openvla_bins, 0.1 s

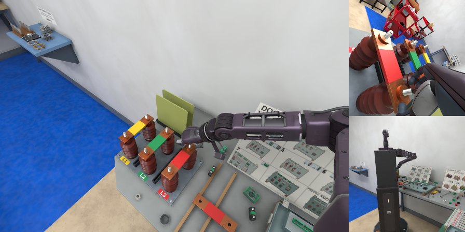R 58 115 650, 3 49 87, -99 -12 10, 24, tips 13 13 91, 13 65 91, 5 36 57, -9 34 52, -18 33 47. Base. Head -9 49. Camera 715, 0 -66 -75

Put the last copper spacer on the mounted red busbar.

128 121 121 124 128 128 75 128 128 128 128 128 128 128 128 130 128 128 129 128 128 129 128 128 128 128 128
